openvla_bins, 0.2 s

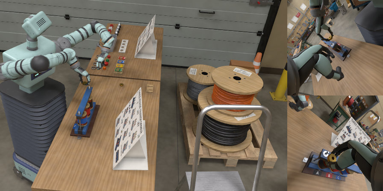R -381 -83 1917, -6 81 58, 91 28 -30, 23, tips 13 21 104, 20 57 106, 6 57 105. L -296 -186 2046, -6 81 58, 33 -53 78, 21, tips 14 -16 91, 14 -63 91, 6 -37 62. Base. Camera 2085, 6 -82 -58

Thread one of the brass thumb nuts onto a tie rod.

128 135 118 125 151 145 28 128 128 128 128 128 128 128 128 128 128 128 128 128 128 128 67 128 128 128 128 128 128 128 128 128 128 128 128
